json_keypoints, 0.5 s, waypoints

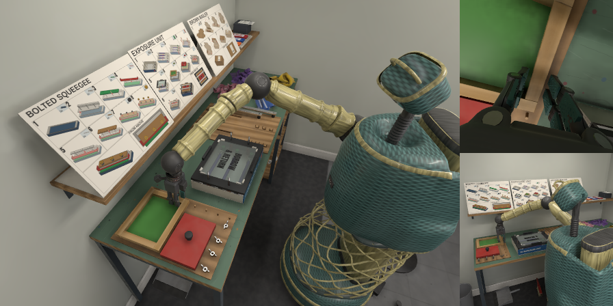R 874 89 40, 5 -2 -100, -27 -96 0, 39. Camera 602 747 937, 4 -74 -68, -100 -8 2
{"arm": {"points": [867.3, 91.4, 159.9, 881.7, 118.0, 40.0, 865.8, 60.9, 40.1]}}

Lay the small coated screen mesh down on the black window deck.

{"arm": {"points": [867.2, 91.1, 157.6, 876.3, 98.9, 37.8, 870.9, 79.4, 37.8]}}
